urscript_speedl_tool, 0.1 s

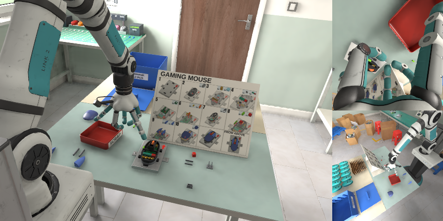R -125 559 831, 0 100 0, 48 0 88, 19, tips 0 -18 133, 111 -36 131, 10 14 132, -11 14 132, -113 -37 129. Base. Camera 659, 3 50 87, 100 -7 0

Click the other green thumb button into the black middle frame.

speedl(in_tool([0.048, 0.014, -0.003, 0.00, 0.00, -1.55]), a=5)
rq_move(224)
set_thumb([0.000, 0.000, 0.000])
set_index([0.000, 0.000, 0.000])
set_middle([0.000, 0.000, 0.000])
set_ring([0.000, 0.000, 0.000])
set_little([0.000, 0.000, 0.000])
set_base([0.000, 0.000, 0.00])
